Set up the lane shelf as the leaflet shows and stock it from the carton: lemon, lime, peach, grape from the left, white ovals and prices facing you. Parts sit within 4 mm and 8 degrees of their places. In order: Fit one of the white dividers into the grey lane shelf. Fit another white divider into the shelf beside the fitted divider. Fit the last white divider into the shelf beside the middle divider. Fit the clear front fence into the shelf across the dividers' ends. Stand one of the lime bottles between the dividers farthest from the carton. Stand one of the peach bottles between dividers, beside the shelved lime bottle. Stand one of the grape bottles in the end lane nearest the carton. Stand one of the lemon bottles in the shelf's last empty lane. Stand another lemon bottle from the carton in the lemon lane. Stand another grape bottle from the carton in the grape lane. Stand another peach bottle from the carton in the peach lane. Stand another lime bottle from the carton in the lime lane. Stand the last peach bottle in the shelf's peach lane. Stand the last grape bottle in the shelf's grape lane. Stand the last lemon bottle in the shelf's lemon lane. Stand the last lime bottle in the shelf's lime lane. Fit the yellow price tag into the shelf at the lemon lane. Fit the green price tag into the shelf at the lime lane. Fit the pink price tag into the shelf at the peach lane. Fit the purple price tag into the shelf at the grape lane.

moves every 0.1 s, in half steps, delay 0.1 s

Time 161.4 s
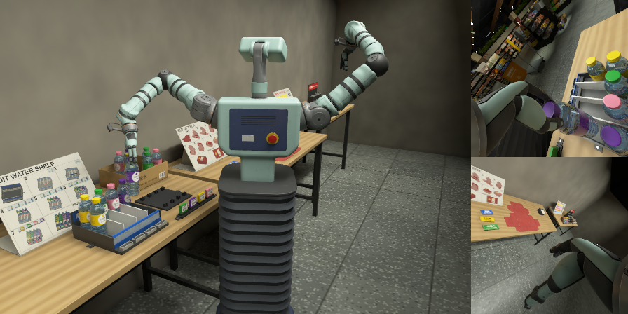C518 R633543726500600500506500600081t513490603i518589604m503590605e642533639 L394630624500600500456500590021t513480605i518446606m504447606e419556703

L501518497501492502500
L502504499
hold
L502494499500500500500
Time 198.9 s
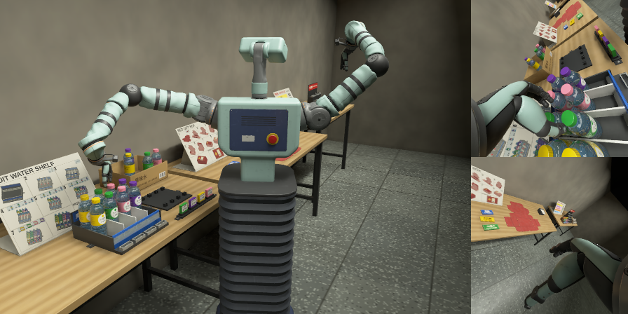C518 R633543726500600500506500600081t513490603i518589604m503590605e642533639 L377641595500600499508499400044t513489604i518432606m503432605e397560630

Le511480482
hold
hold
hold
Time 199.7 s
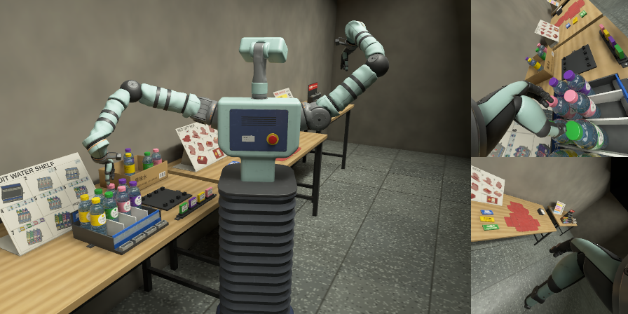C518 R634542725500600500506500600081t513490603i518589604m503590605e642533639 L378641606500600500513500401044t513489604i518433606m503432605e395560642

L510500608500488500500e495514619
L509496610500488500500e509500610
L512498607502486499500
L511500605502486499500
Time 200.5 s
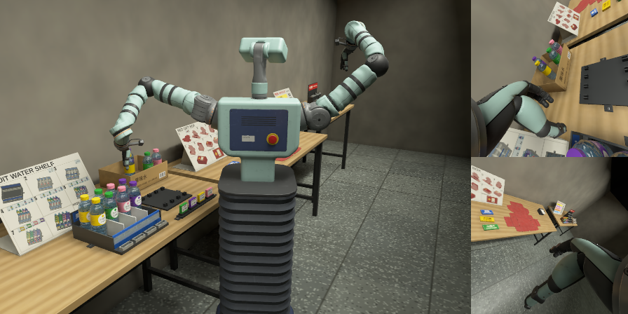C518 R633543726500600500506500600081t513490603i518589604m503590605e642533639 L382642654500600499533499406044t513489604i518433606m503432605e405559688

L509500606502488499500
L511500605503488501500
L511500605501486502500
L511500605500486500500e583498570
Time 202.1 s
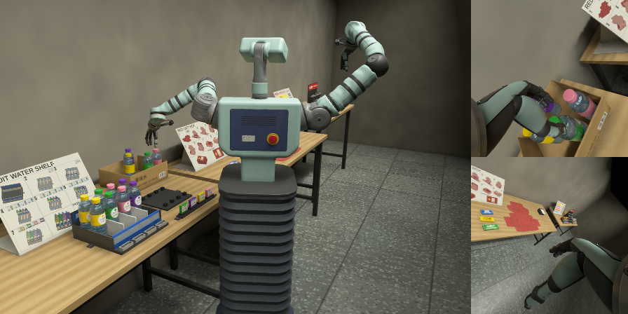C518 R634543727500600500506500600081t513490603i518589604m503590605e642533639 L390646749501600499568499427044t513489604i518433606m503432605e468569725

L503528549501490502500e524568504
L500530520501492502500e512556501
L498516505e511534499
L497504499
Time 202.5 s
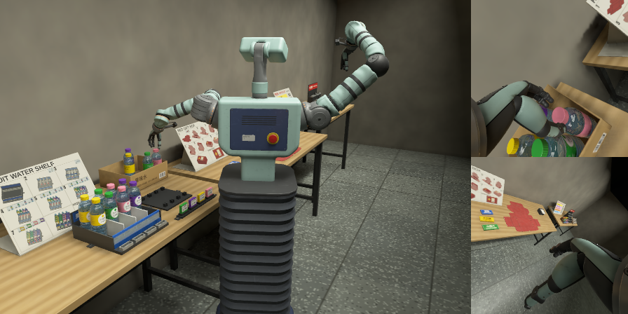C518 R634543726500600500506500600081t513490603i518589604m503590605e642533639 L391651756500600500573500431044t513489604i518433606m503432605e472580726

L498498496
hold
hold
hold
hold
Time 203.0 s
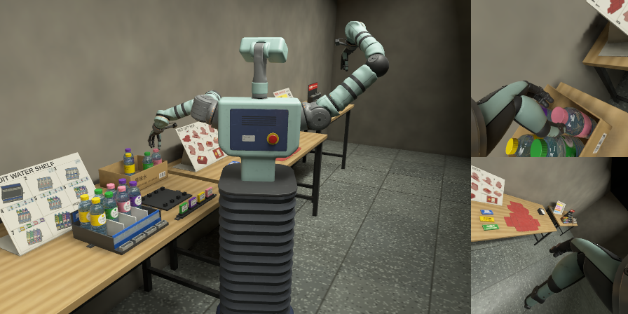C518 R634543726500600500506500600081t513490603i518589604m503590605e642533639 L391651756500600500572500431044t513489604i518433606m503432605e472580726

L496498495
L495498494
hold
hold
hold
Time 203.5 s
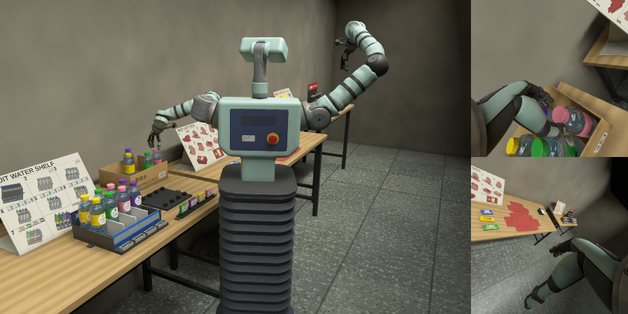C518 R634543726500600500506500600081t513490603i518589604m503590605e642533639 L390651756500600500572500431044t513489604i518433606m503432605e471581726

L501522497t500495500i500505500m500505500
L500540496
L498532496i500506500m500505500
L499516498t500496500i500507500m500505500
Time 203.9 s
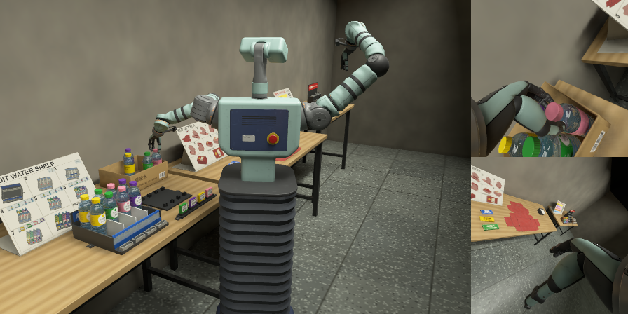C518 R634543726500600500506500600081t513490603i518589604m503590605e642533639 L390657755500600500572500431035t513485604i518437606m503437605e471585726

L499506498t500496500i500507500m500505500
Lt500496500i500507500m500505500
Lt500496500i500507500m500505500
Lt500496500i500507499m500505500
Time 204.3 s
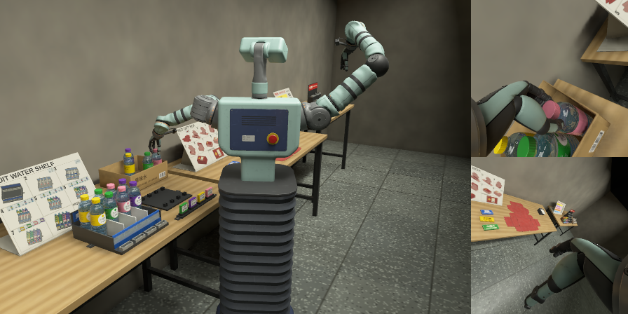C518 R634543726500600500506500600081t513490603i518589604m503590605e642533639 L390659755500600500572500431026t513481604i518444606m503442605e471586726

Lt499500500i500501499m500505500
Lm500506500
Lm500506500
Lt500496499i500503499m500501499
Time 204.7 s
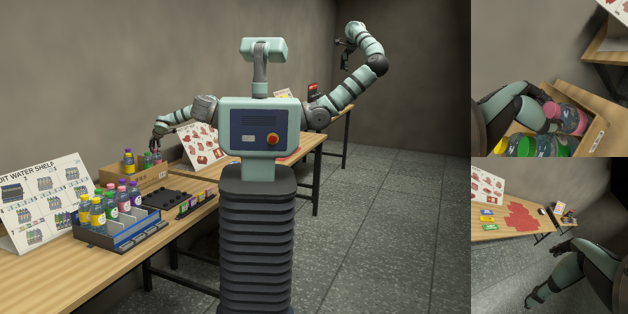C518 R634543726500600500506500600081t513490603i518589604m503590605e642533639 L390658755500600500572500431023t512483605i518446605m503448606e471586726

Lt501491499i500505499m501501499
Li500505499
L499496498t500493499m500502499
L499486498m500503499
L499472498500498500500i499506499
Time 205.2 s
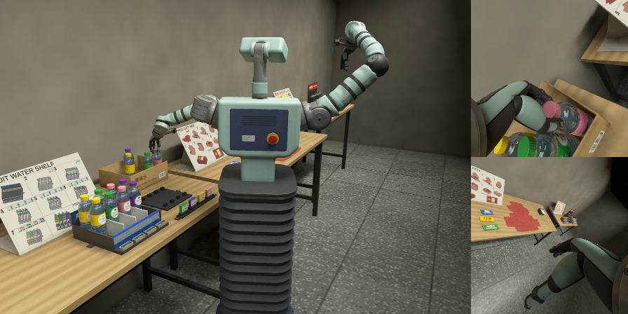C518 R634543726500600500506500600081t513490603i518589604m503590605e642533639 L390658755500600500572500431021t513480605i518446605m503448605e471586726

L498446496500494500500
L500422496500490500500
L501412497500484500500
L501414497500476500500e514438496
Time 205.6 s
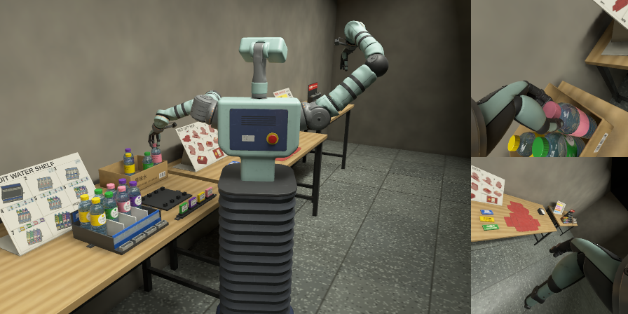C518 R633543727500600500506500600081t513490603i518589604m503590605e642533639 L390646755500600500576500435021t512480605i517446606m503448605e474576726

L501416497500470500500
L499416498500468500500
L499418498500468500500
L498418496500466500500
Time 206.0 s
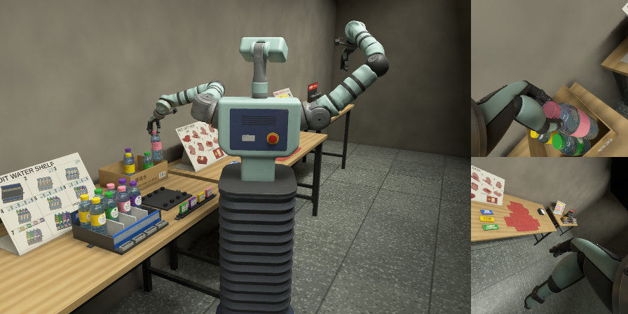C518 R634543726500600500506500600081t513490603i518589604m503590605e642533639 L390628755500600500589500454021t512480605i517446606m503448605e478564724

L499420483500466500500
L501430469498466501500
L503458453498468501500
L503482435500468500500
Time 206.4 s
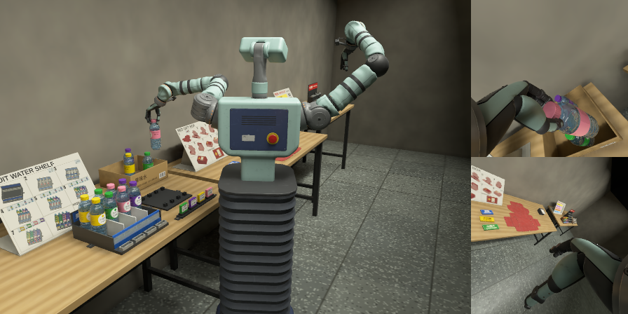C518 R634543727500600500506500600081t513490603i518589604m503590605e642533639 L390613751499600500598501478021t512480605i517446606m503448605e483560722

L505494419499466498500t501494499i500506498m500501500
L505498405499466498500e517496494
L504498399498466501500e517496494
L504496399498466501500
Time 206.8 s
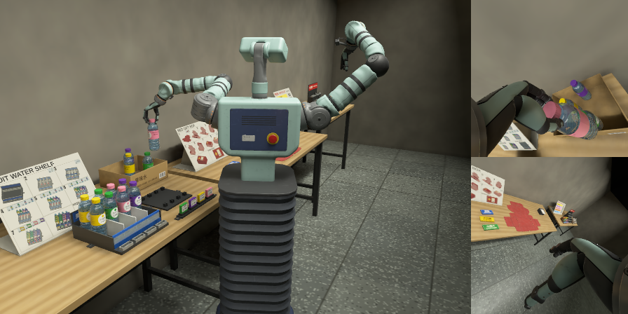C518 R634543727500600500506500600081t513490603i518589604m503590605e642533639 L392613733500600501600500504021t513481605i518446606m503448606e487560721

L504496399499468498500
L504496399499468498500
L504496397497466499500
L504496397497466499500e490496502
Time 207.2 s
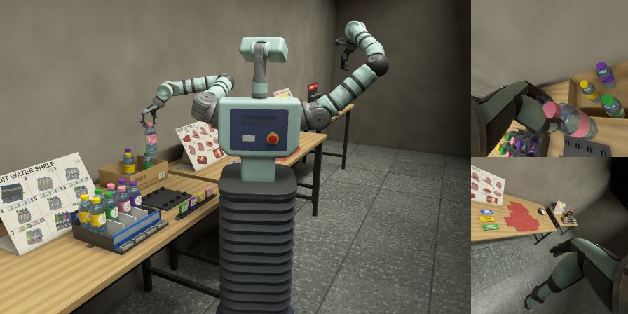C518 R634543726500600500506500600081t513490603i518589604m503590605e642533639 L393612711500600501596500528021t513481605i518446606m503448606e488559721

L504496399498466501500e486494502
L504496399498466501500
L504496397497466499500
L504494397499466498500
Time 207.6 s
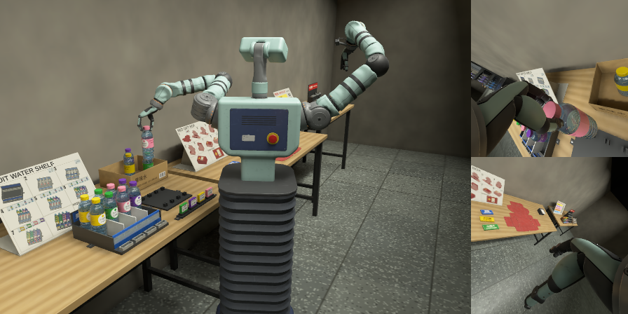C518 R634543726500600500506500600081t513490603i518589604m503590605e642533639 L394612689500600500585500552021t513481605i518446605m503448606e483558722

L504494399500466500500
L504494399498466501500
L504492399497468499500
L504492397499468498500e428486500
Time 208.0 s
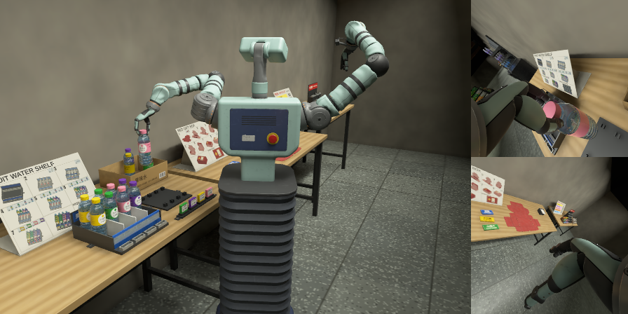C518 R634543726500600500506500600081t513490603i518589604m503590605e642533639 L396611667500600500569500572021t513481605i518446605m503448606e471556723

L504492397500466500500e418488494
L504492397498466501500e414494489
L505492396497466499500e407496483
L504492399497466499500e402496472
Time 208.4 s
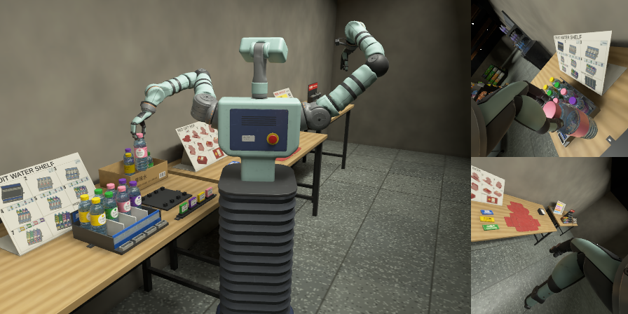C518 R634543726500600500506500600081t513490603i518589604m503590605e642533639 L397610645500600501549499587021t513481605i518446605m503448606e451553720

L504494399498466501500
L505496396498468501500
L505496396498468501500
L504496399498466501500
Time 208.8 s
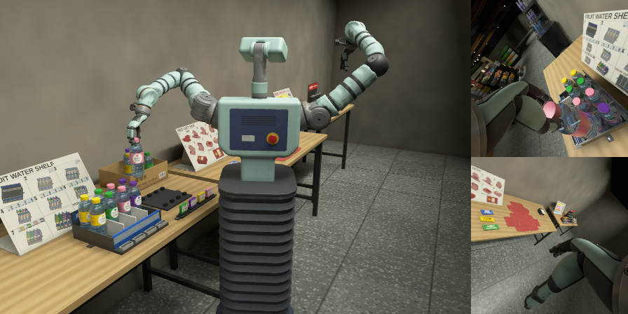C518 R634543726500600500506500600081t513490603i518589604m503590605e642533639 L398610623500600501525499597021t513481605i518446605m503448606e429552710

L505500410498466501500
L503510426498466501500
L504538446498466501500
L502562462498468501500
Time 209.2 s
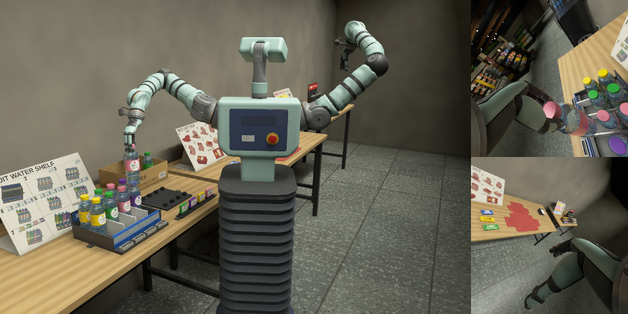C518 R633543726500600500506500600081t513490603i518589604m503590605e642533639 L399613605500600501499499600021t513481605i518446605m503448606e414555698

L502566479498468501500
L500558496498468501500
L500556500500472500500
L502552499500478500500
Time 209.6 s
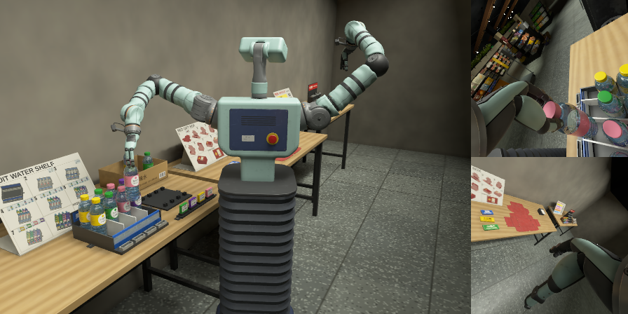C518 R633543726500600500506500600081t513490603i518589604m503590605e642533639 L399628602500600500475500597021t513481605i518446605m503448606e407561693

L502536499500484500500
L502518499500490500500
L502504499
hold
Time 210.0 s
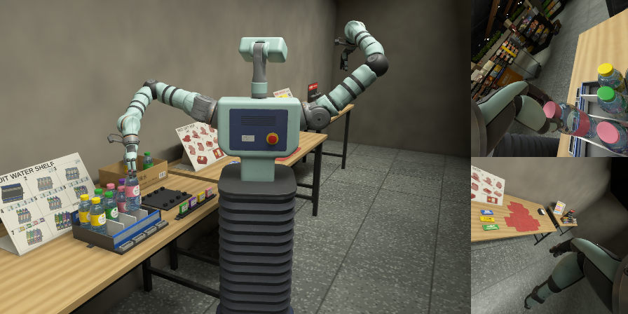C518 R633543726500600500506500600081t513490603i518589604m503590605e642533639 L399636602500600500464500593021t513481605i518446605m503448606e405564691

hold
hold
hold
L503494501
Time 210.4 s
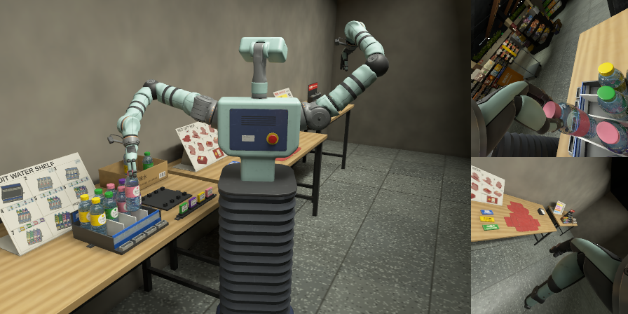C518 R633543726500600500506500600081t513490603i518589604m503590605e642533639 L399636602500600500464500593021t513481605i518446605m503448606e405564691

hold
hold
hold
L503500501498498501500
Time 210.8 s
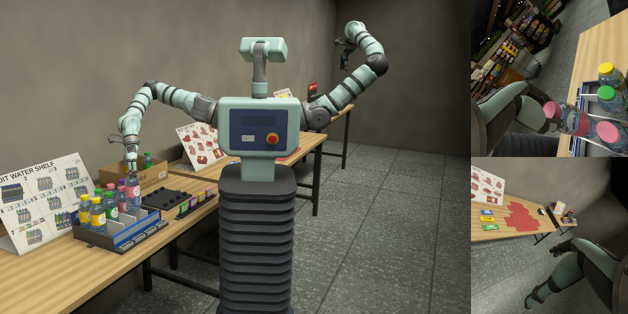C518 R633543726500600500506500600081t513490603i518589604m503590605e642533639 L399636602500600500464500593021t513481605i518446605m503448606e406564691

L504506500
L503512501
L501516502
L500510500
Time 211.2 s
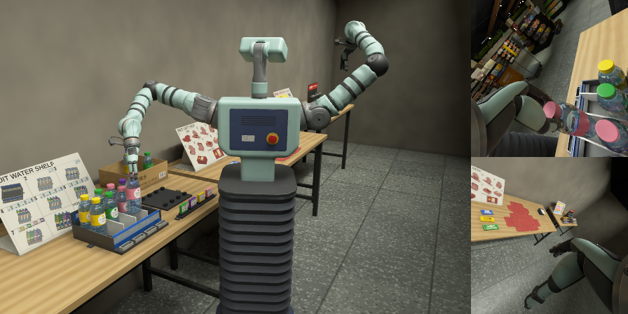C518 R633543726500600500506500600081t513490603i518589604m503590605e642533639 L400639603500600499464501593021t513481605i518446605m503448606e405565691

hold
hold
hold
L502496499
